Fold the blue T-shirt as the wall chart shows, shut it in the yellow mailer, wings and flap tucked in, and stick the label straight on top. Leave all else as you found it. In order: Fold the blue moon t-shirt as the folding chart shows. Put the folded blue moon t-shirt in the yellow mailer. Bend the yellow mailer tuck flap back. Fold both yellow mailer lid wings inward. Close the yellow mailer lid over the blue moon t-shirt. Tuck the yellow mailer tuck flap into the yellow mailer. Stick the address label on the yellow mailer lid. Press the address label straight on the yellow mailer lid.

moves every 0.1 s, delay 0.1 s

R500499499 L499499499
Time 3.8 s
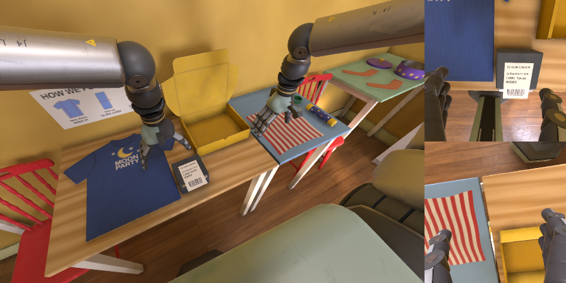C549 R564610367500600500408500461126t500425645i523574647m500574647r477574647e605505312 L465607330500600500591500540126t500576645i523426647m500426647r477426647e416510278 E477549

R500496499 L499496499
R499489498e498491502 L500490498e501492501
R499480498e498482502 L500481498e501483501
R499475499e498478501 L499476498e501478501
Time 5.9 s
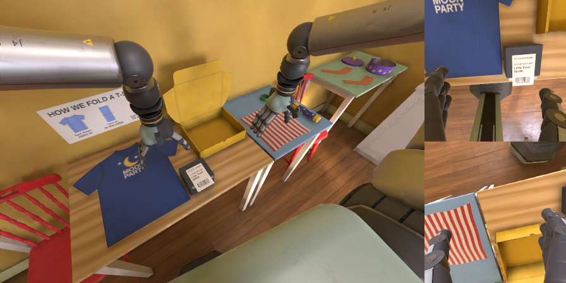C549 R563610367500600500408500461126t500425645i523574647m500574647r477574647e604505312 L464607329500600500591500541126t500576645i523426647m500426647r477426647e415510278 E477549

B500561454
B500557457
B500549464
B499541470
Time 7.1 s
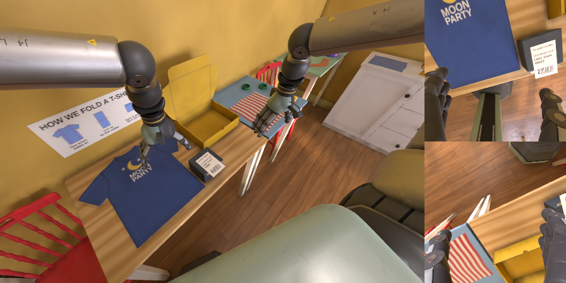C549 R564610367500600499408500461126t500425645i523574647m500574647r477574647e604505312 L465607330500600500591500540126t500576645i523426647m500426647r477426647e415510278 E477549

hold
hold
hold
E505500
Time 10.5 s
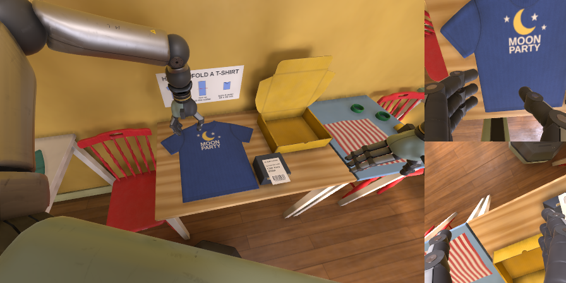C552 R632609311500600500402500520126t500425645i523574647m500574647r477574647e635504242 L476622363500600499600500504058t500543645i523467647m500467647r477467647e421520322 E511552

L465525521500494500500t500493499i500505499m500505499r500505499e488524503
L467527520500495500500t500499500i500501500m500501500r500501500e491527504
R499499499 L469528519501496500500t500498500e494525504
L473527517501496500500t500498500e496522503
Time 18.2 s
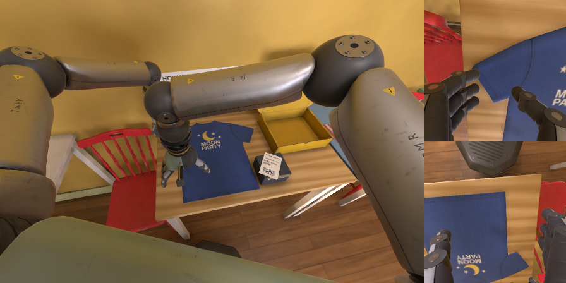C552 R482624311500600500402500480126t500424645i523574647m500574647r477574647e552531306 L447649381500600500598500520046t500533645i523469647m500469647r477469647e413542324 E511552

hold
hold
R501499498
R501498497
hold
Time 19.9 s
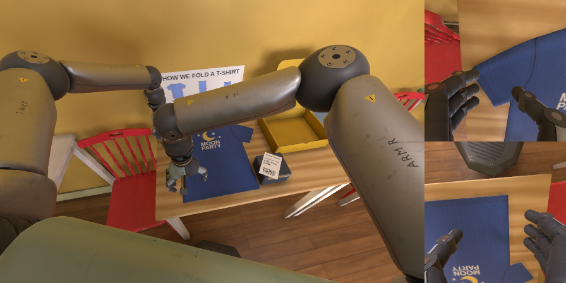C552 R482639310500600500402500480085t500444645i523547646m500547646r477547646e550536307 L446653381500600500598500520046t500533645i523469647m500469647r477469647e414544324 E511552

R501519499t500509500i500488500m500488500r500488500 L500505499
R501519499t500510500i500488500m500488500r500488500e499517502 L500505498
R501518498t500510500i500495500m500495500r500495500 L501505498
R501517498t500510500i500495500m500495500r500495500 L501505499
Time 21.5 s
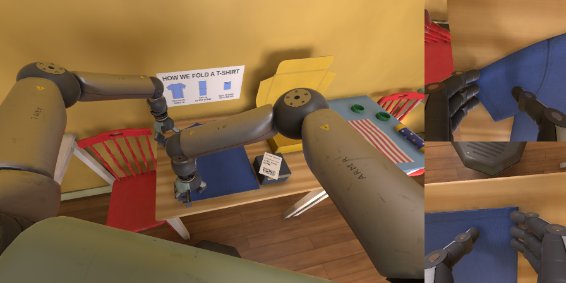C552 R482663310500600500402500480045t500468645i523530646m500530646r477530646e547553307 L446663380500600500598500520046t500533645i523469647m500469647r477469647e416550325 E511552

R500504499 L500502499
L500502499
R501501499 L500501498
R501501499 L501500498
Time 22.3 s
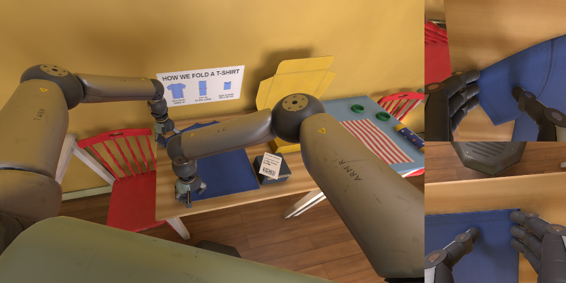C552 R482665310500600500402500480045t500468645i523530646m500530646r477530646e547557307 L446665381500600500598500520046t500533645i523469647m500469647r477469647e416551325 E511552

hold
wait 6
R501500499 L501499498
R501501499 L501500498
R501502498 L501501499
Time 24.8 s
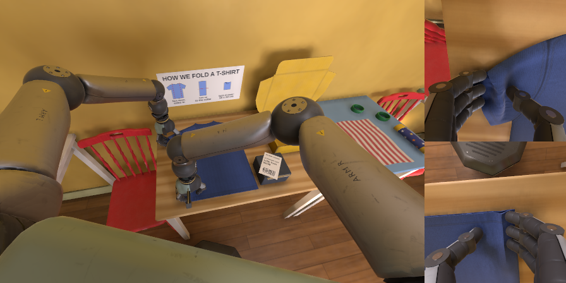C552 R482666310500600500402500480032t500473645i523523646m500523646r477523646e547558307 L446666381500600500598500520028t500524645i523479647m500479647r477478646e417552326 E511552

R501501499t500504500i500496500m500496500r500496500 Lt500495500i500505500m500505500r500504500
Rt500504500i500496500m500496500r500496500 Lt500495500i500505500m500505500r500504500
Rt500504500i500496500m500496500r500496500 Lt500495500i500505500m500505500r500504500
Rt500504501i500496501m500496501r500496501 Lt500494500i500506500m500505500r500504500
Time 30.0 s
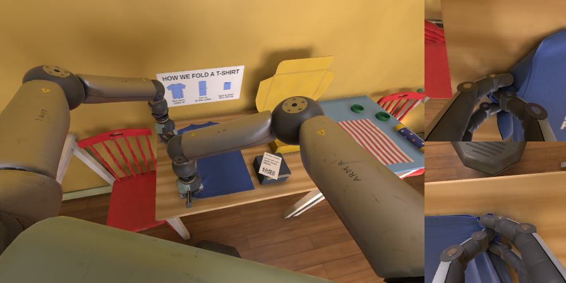C552 R482665311500600500402500480001t500491645i523489639m500509648r477495643e547557308 L446665381500600500598500520000t500504643i523514639m500487649r477507641e416552326 E511552

R500497498 L502488500
R500495497 L503481500m500527488
R500491497 L504475500t500480486r500504498
R499488498t500526483m500475489 L504471499
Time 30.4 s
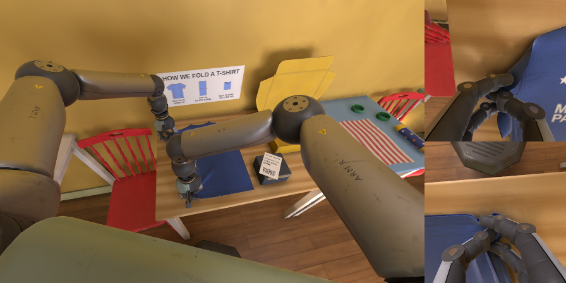C552 R482663310500600500402500480000t500495643i523488639m500512649r477495643e547556307 L447658381500600500598500520000t500499641i523514639m500485650r477507641e415547325 E511552

R498486498m500474488 L503468499
R497485498 L502468499
R496483497m500472487 L501468500
R495481497 L500467500
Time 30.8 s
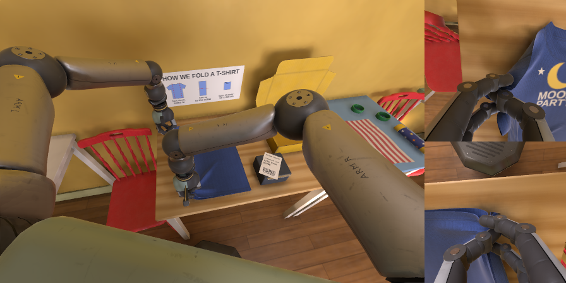C552 R480658310500600500402500480000t500498642i523488639m500513650r477495643e547554308 L448646381500600500598500520000t500499641i523514639m500485650r477507641e414542324 E511552

R493480497500500501500 L500466499
R491480497500500502500 L500466498
R490478497499500503500 L499466499
R488476496499500503500 L499467499
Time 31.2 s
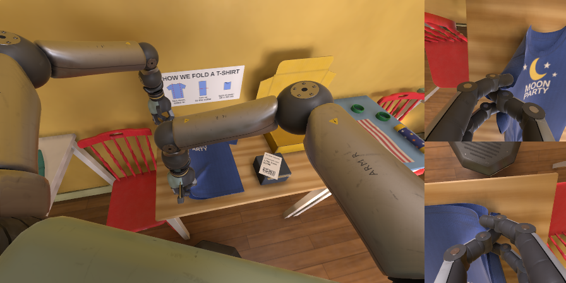C552 R477649309498600500402498479000t500498642i523488639m500513650r477494643e547549308 L448633381500600500598500520000t500499641i523514639m500485650r477507641e412535322 E511552

R487476496500501503500 L499468499
R487477496500501503500 L499470498
R488479496499500503500 L499473498
R490483497499500503500 L499478499e504488498
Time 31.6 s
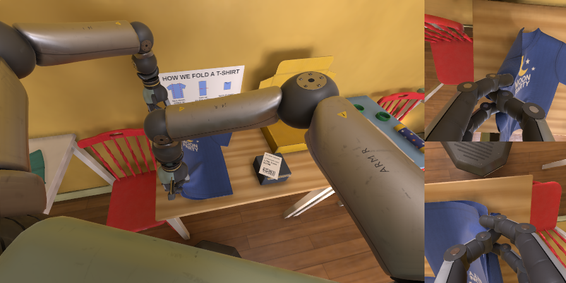C552 R471639308493600499402493480000t500498642i523488639m500513650r477494643e546545307 L447620380501600500598500520000t500499641i523514639m500485650r477507641e410529320 E511552

R493488498500500502500 L499484499
R496492498500500501500 L500489499
R498495498500500501500
R500498498 Lm500529487
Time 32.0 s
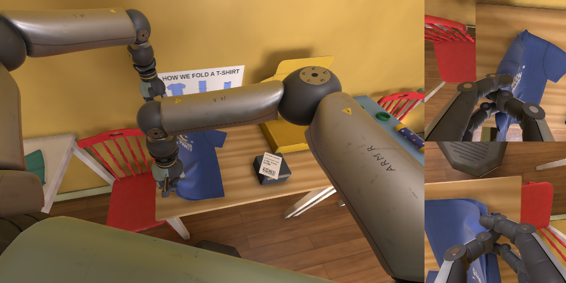C552 R468634308490600498403490480000t500498642i523488639m500513650r477494643e545542307 L447614380500600500598500520000t500499641i523514639m500485650r477507641e410524319 E511552

hold
hold
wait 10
R500496498e498494499 L501495498501499500500
R500493498500500501500 L500492498e501493498
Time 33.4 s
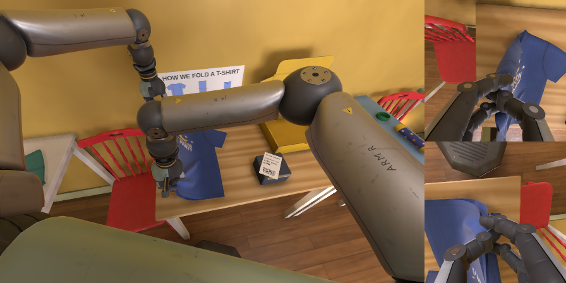C552 R468634307490600499403490480000t500498642i523488639m500513650r477494643e546542307 L447614380500600500598500520000t500499641i523514639m500485650r477507641e411524319 E511552

R499488498e501488499 L499487498502500500500e502488497
R498485497500500502500e501483498 L499484497e500488495
R497480496500500502500e502484498 L498479497502500500500
R496476496499500503500e503486498 L497475497503500500500
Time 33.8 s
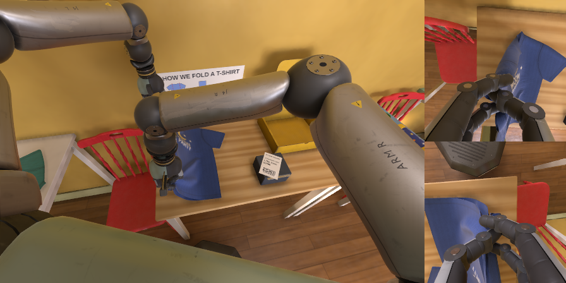C552 R466628307488599499403488480000t500499642i523488639m500513650r477494643e546535306 L446608380500600502598499520000t500499641i523514639m500485650r477507641e409519316 E511552

R496472496499500503500e507488499 L497471496503500500500
R495470496500500504500e506488499 L496469496503499500500e498481489
R495469496500500504500 L497468496504499500500e498479488
R495467496499500504500t500521486 L497466496504500500500
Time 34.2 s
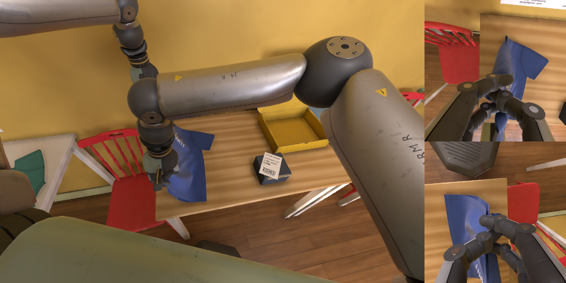C552 R464618306484599498403484480000t500499642i523488639m500513650r477494643e549530306 L445598379501600506598498520000t500499641i523514639m500485650r477507641e407513312 E511552

R495468496499500503500e503478494 L497467496504500500500
R494468496500500503500e503474492 L497467497504500500500e500481487
R494469495500500504500e504481494 L496468496503500500500e501480487
R495468495499500504500 L496467495503500500500
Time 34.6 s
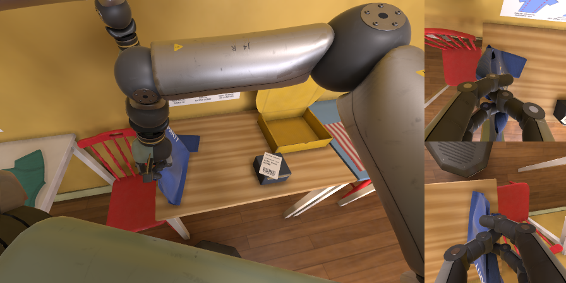C552 R462604305479598497404479480000t500499641i523488639m500513650r477494643e551521303 L443584378501599512598497520000t500499641i523514639m500485650r477507641e405505306 E511552

R496468496499500504500 L497468496504500500500
R495468496499500504500 L497467497504500500500e501485488
R494469496500500503500 L496468497504499500500e505481486
R495470496500500503500 L497468496504499500500
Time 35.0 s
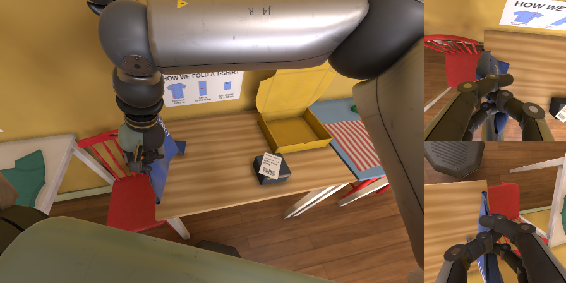C552 R458588304472596496406472480000t500499641i523488639m500513650r477494643e553514301 L441568377501598518598495520000t500499641i523514639m500485650r477507641e405497298 E511552

R496471496499500503500 L497470496503500500500
R496474496499500503500e503485493 L498474497503500500500
R497480497500501503500e503482491 L498479498
R498483497500501502500e502486493 L499482498502500500500
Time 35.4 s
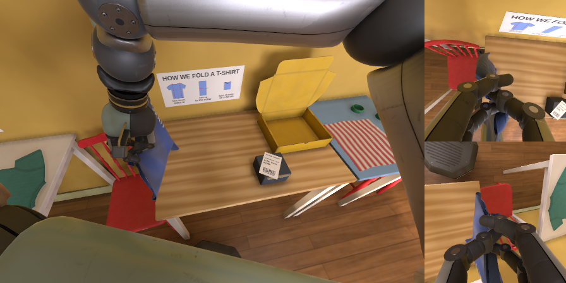C552 R456577303468595496407468480000t500499641i523488639m500513650r477494643e554507298 L440556376501597523598494520000t500499641i523514639m500485650r477507641e405492294 E511552

R499488497e500493496 L500486497
R499491498500500501500 L500491497501500500500
hold
hold
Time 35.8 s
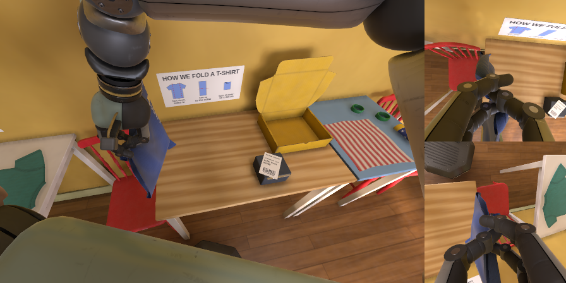C552 R455572302466594496408466481000t500499641i523488639m500514650r477494643e554505297 L439551376502597525598493520000t500499641i523514639m500485650r477507641e405491293 E511552

R501500498 L501499499
hold
hold
hold
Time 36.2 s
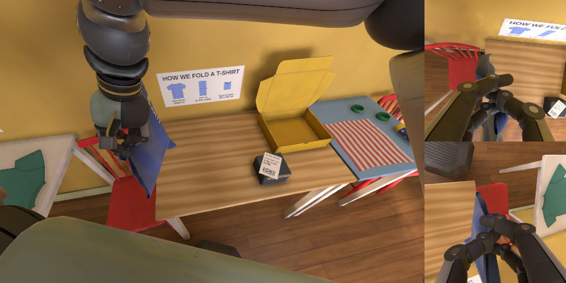C552 R455572302466594496408466481000t500499641i523488639m500514650r477494643e555505297 L439551376502597525598493520000t500499641i523514639m500485650r477507641e405491292 E511552

hold
hold
hold
R499499498 L499499499
R497499497500500501500 L496498498
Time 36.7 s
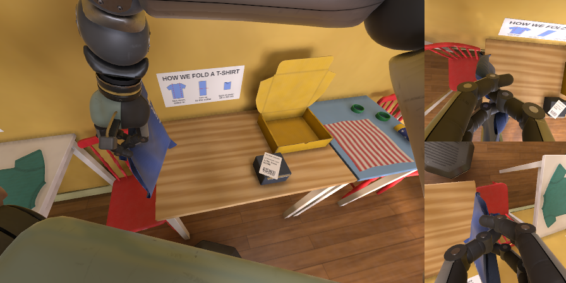C552 R455572302466594496408466481000t500499641i523488639m500514650r477494643e555505297 L439551376502597525598493520000t500499641i523514639m500485650r477507641e405491292 E511552

R495499496499500502500 L492498497
R493500496499500502500 L490499496
R491500496500500502500 L488500496
R489500495500500502500 L487499496
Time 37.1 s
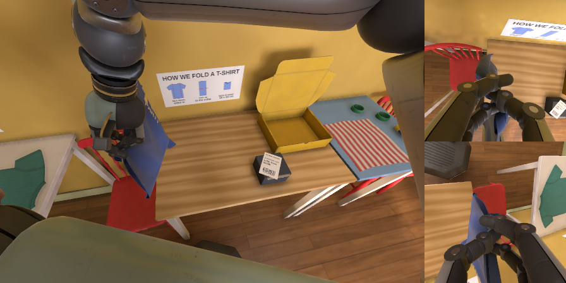C552 R452572302464593495409464481000t500499641i523488639m500514650r477494643e553506297 L435551375502597525598493520000t500499641i523514639m500485650r477507641e403492291 E511552

R490500495500500502500 L487499496
R491500496500500503500 L488499496
R493500496 L490500497
R495501496500500502500 L493500498
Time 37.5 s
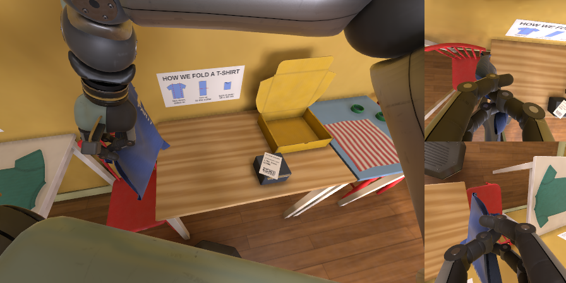C552 R447573300461592495410461481000t500499641i523488639m500514650r477494643e551508298 L429552374502597525598493520000t500499641i523514639m500485650r477507641e399493289 E511552

R496501497 L495501498
R499502498 L498501498
R502504499 L501503499
R505506499 L505505500
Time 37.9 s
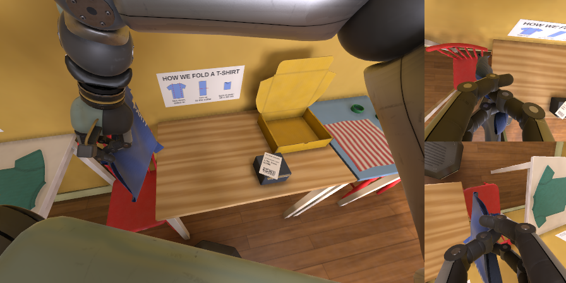C552 R445574300460591495411460481000t500499641i523488639m500514650r477494643e550508298 L427553373502597525598493520000t500499641i523514639m500485650r477507641e398494289 E511552

R508509500 L509508500
R511511500500500499500 L512511501
R512513500 L513512501
R513513500500500499500 L513512501e504502505
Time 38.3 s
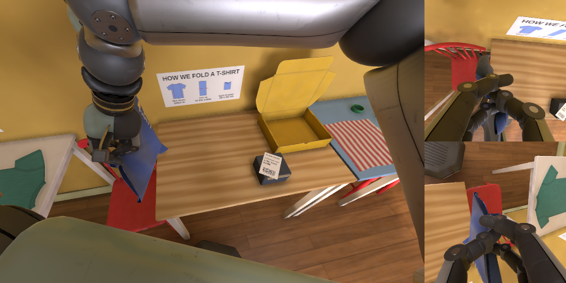C552 R448578300461592495410460481000t500499641i523488639m500514650r477494643e552511299 L430557374501597525598494520000t500499641i523514639m500485650r477507641e398496290 E511552

R513512500500500498500 L513511501
R513511501 L513510501
R512512500500501498500 L513510501500500500500
R513512500 L514511501
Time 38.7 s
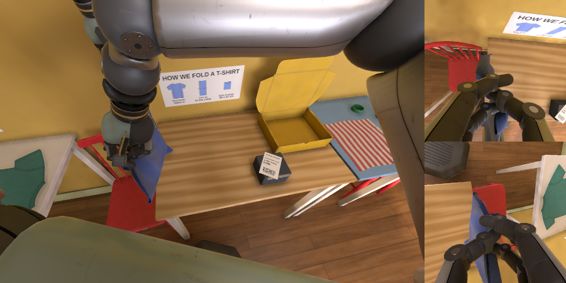C552 R454584302463593495409463481000t500499641i523488639m500514650r477494643e556514301 L436563375501597524598494520000t500499641i523514639m500485650r477507641e400496293 E511552

R514511501500500498500e508502502 L515510502499500500500
R515511501500500498500e507501501 L516510502
R515512501501500497500 L517510502499500501500
R516512501501500497500 L516511501498500501500
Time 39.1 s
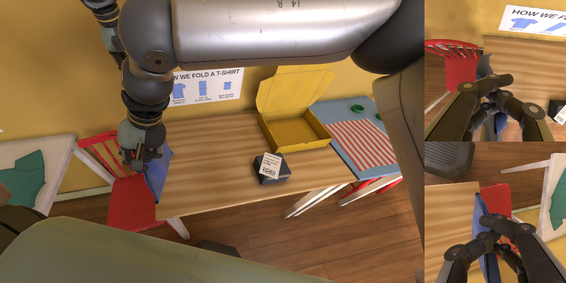C552 R460589303466594495408466481000t500499641i523488639m500514650r477494643e560515302 L443569377501597523598495520000t500499641i523514639m500485650r477507641e403497297 E511552

R516511501500500497500 L517510502498500501500
R516511501500500497500 L518511502498500501500
R517512501500500497500 L519511502498500501500
R518511502500500497500 L519510503498500500500
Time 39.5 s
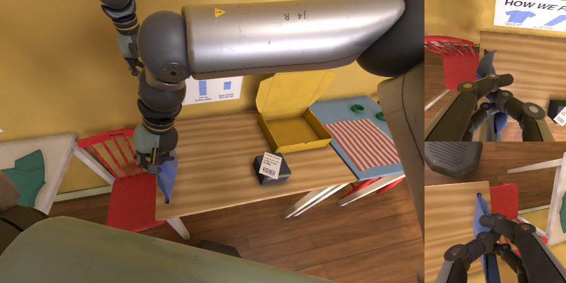C552 R467595304470595496407470480000t500499641i523488639m500514650r477494643e563516303 L450574378499598519598497520000t500499641i523514639m500485650r477507641e410498303 E511552

R517510501501500497500 L518509503498500500500
R515509501501500497500 L516508502498500501500
R512507501 L514507501
R510506500500500498500 L511506500499499500500
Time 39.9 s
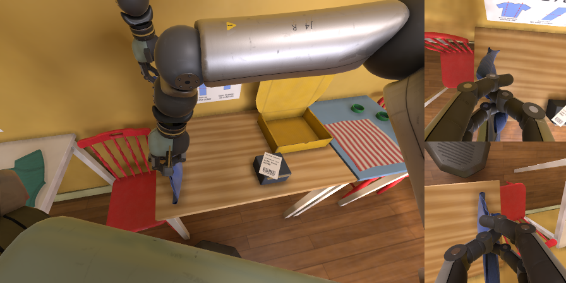C552 R473599305474596496406473480000t500499641i523488639m500514650r477494643e565517303 L457578380498599516598498520000t500499641i523514639m500485650r477507641e415498306 E511552

R508505499 L508504500499500500500
R506503499 L505501500499500500500
L503500499
hold
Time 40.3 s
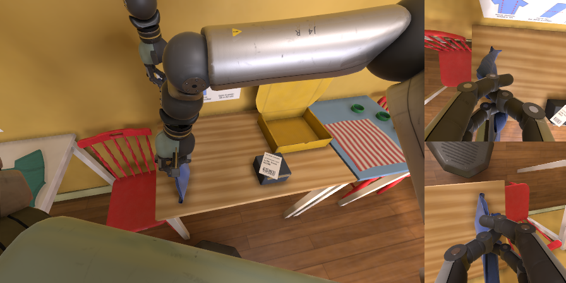C552 R476601306475597496405475480000t500499641i523488639m500514650r477494643e567518303 L460580380498599514598499520000t500499641i523514639m500485650r477507641e418499309 E511552

hold
hold
hold
hold
